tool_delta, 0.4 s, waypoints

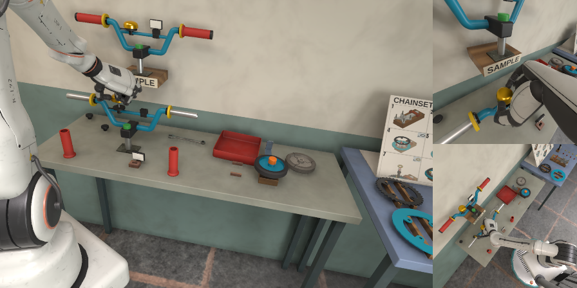R -325 398 916, -21 89 42, 90 0 45, 28, tips 26 32 155, 24 99 156, 9 64 89, -15 60 79, -31 59 72. Base. Camera 1377, 5 52 85, 99 -10 0

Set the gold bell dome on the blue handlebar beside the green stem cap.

R497498504501500500484t501514496i502487496m500500500r500500500l501500501 B500500500
